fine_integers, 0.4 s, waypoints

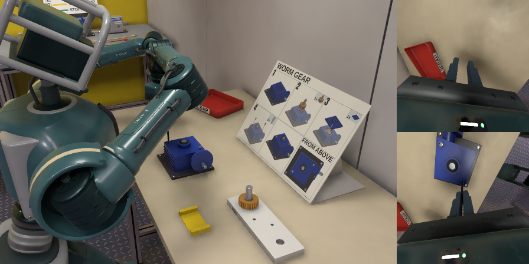R 341 205 151, 1 -1 -100, -87 -49 0, 4. L 435 411 131, 29 1 -96, -94 17 -28, 22. Base. Camera 29 -831 666, 33 82 -47, 92 -38 -2
34129,20514,15066,27089,-15790,149,429,43542,41084,13084,-18654,22222,-2652,2156,0,0,0

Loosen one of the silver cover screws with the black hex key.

34120,20297,14664,28556,-13041,66,49,43534,41051,13076,-18657,22226,-2650,2156,-6,27,-7
